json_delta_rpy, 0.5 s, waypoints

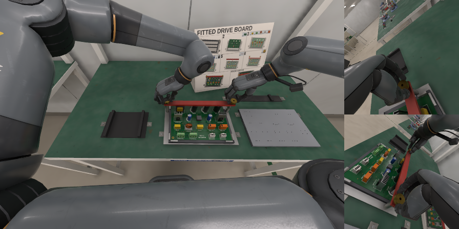R 446 -297 86, 0 0 -100, 18 98 0, 19, tips 15 29 123, 25 67 125, 6 63 124, -13 41 59. L 461 4 86, 0 -1 -100, 4 -100 1, 20, tips 18 -29 123, 25 -66 124, 6 -65 124, -13 -40 60. Base. Head -3 56. Camera 121 -4 475, 56 -3 -83, -5 -100 0

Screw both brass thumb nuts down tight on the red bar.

{"right": {"position": {"x": -0.7, "y": -0.6, "z": -0.1}, "rotation": {"roll": -0.1, "pitch": 0.0, "yaw": -6.0}, "grip": 0.34, "thumb": {"thumb_x": 0.6, "thumb_y": -7.5, "thumb_z": 0.1}, "index": {"index_x": 0.1, "index_y": 5.4, "index_z": -0.4}, "middle": {"middle_x": 0.0, "middle_y": 7.3, "middle_z": 0.0}, "ring": {"ring_x": 0.0, "ring_y": -0.7, "ring_z": 3.1}}, "left": {"position": {"x": -1.1, "y": 0.5, "z": -0.1}, "rotation": {"roll": 0.0, "pitch": 0.0, "yaw": -5.6}, "grip": 0.30, "thumb": {"thumb_x": -0.8, "thumb_y": 3.4, "thumb_z": 0.2}, "index": {"index_x": 0.1, "index_y": -3.5, "index_z": 0.0}, "middle": {"middle_x": 0.0, "middle_y": -4.4, "middle_z": -0.1}, "ring": {"ring_x": 0.0, "ring_y": -0.1, "ring_z": 1.1}}}
